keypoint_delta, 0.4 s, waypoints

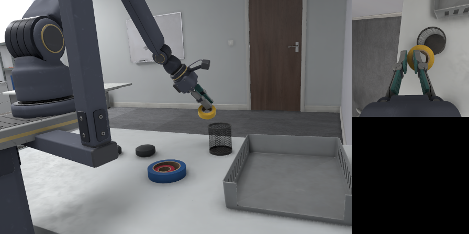R 95 181 963, 61 77 19, -26 43 -87, 12. Camera 349, -2 23 97, 100 8 0

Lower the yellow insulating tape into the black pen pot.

R530513475496505489503495511
